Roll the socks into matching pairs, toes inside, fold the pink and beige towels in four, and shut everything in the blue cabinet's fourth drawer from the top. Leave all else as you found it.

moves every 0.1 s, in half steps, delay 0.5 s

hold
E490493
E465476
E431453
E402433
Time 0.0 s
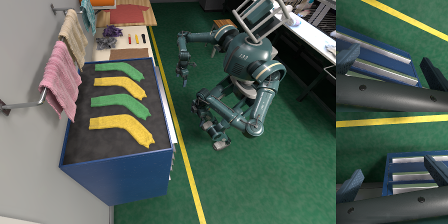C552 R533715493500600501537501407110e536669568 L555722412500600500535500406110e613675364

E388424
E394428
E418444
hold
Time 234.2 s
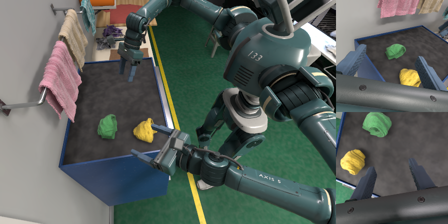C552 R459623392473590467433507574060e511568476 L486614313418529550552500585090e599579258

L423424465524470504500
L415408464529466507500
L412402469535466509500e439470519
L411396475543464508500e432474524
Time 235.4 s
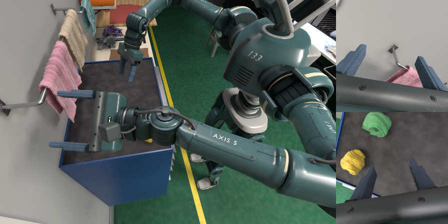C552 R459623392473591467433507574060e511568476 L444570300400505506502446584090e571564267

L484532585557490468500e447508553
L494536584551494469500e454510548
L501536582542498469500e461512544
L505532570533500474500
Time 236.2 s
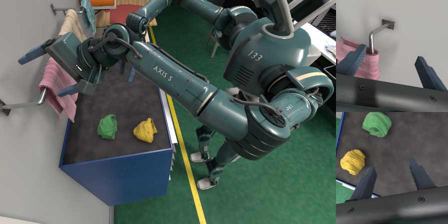C552 R459624392473591467433507574060e511567476 L429571329410544497456410505090e542563291

hold
hold
hold
R494480501491512496495
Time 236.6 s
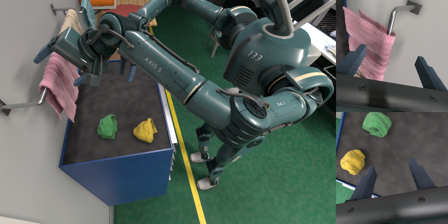C552 R459623392473591467433507574060e511567476 L430576339417556505444418490090e537565297

R490462500483526495500e510486512
R488454500479530494500e510486512
R486458499479530494500e510490512
R484458499479530494500 L500500500
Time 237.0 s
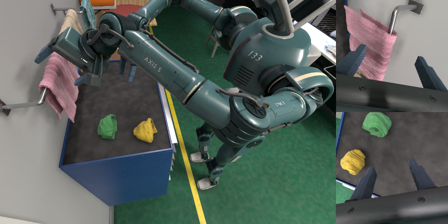C552 R459623392473591467433507574060e511567476 L430576339418556505444418489090e537565297

R484460499479530494500
R482460499479528494500
R480460500479528494500
R480462500479530494500
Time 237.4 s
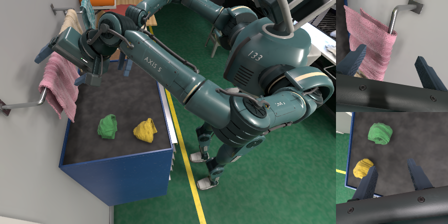C552 R457616392470587461448519583055e512566478 L430576339417556505444418489090e537565297

R480464500479530494500
R480464500478530496500
R477466502480530496500
R477468502481528494500
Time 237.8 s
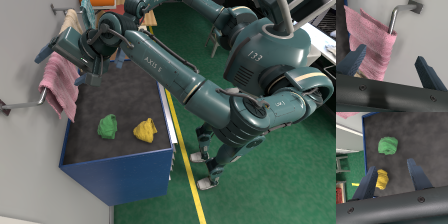C552 R453607392464582455469535588055e514564480 L430576339417556505444418489090e537565297

R476468500479528494500
R476468500479530494500
R475470501479530494500
R475472501479528494500e503484493
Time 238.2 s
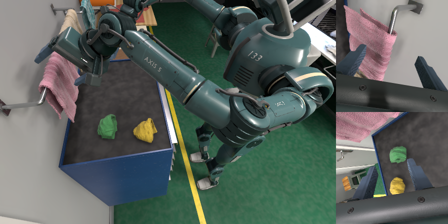C552 R449599392456576451491550586055e515562481 L430576339417556505444418489090e537565297

R473474501479528494500
R471474501481530494500
R469474500481530494500
R469474500478528496500
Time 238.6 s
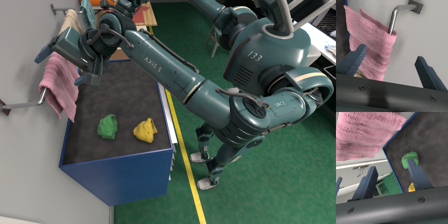C552 R443592392449570451512563577055e516560480 L430576339417556505444418489090e537565297

R467476502478528496500
R465476502479530494500
R465478500479530494500
R465480502481530494500
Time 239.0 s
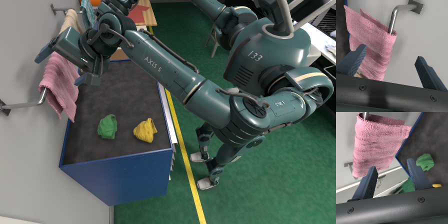C552 R437586392441565453531573561055e516557478 L430576339417556505444418489090e537565297

R465482504481530494500
R463482503479530494500
R463482501481526494500
R478490500488516498500
